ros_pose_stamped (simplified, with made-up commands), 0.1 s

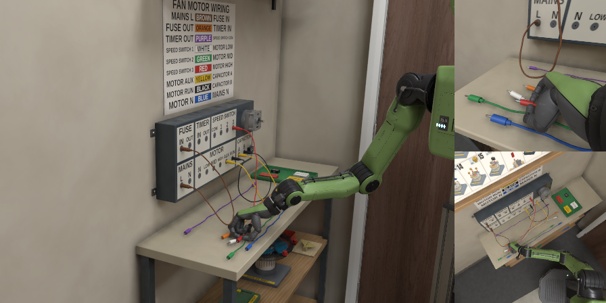R 566 -357 -4, 44 24 -86, 60 -80 9, 0, tips 19 36 105, 19 58 106, 6 43 68, -10 40 61. Base. Camera 1206 844 647, -42 -87 -25, -90 43 2
pose: {position: {x: 0.5663, y: -0.3575, z: -0.0040}, orientation: {x: -0.912, y: -0.316, z: -0.258, w: 0.041}}
gripper: {position: 0.0000}
thumb: {thumb_x: 0.0187, thumb_y: 0.0361, thumb_z: 0.1045}
index: {index_x: 0.0186, index_y: 0.0579, index_z: 0.1062}
middle: {middle_x: 0.0063, middle_y: 0.0435, middle_z: 0.0683}
ring: {ring_x: -0.0099, ring_y: 0.0403, ring_z: 0.0607}
base: {forward: 0.0000, left: 0.0000, turn_left: 0.000}

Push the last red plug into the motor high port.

pose: {position: {x: 0.5664, y: -0.3594, z: 0.0076}, orientation: {x: -0.913, y: -0.314, z: -0.257, w: 0.038}}
thumb: {thumb_x: 0.0187, thumb_y: 0.0426, thumb_z: 0.1025}
index: {index_x: 0.0196, index_y: 0.0509, index_z: 0.1042}
middle: {middle_x: 0.0063, middle_y: 0.0435, middle_z: 0.0654}
ring: {ring_x: -0.0099, ring_y: 0.0408, ring_z: 0.0591}
